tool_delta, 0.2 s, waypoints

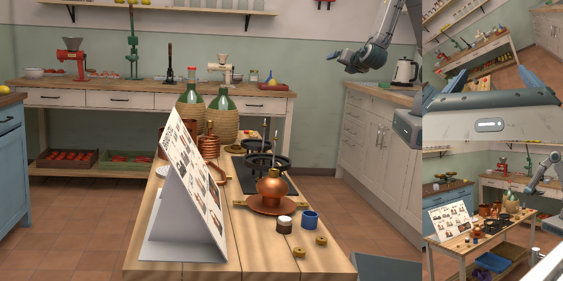R 515 76 1581, -13 17 98, 93 37 6, 110. Base. Camera 1231, 1 25 97, 100 -5 0

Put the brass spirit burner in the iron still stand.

R453483525485484502500 B500500500
